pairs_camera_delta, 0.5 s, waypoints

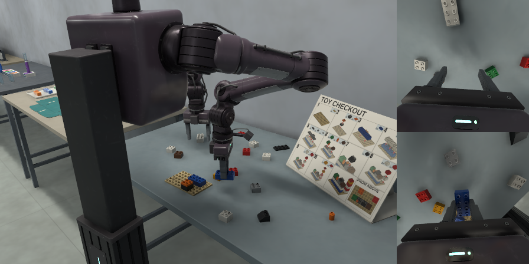R 91 140 1210, 7 93 37, -24 37 -90, 30. L 2 24 1523, 6 93 37, 95 6 -32, 76. Base. Camera 658, -7 -93 -37

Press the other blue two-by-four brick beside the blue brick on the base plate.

R: position x=-128 y=-25 z=+88 rotation rx=+1.9 ry=+25.6 rz=+10.6 grip=-30 | L: position x=+5 y=-34 z=+131 rotation rx=-0.5 ry=-13.0 rz=-5.5 | base forward=+0 left=+0 turn_left=+0.0
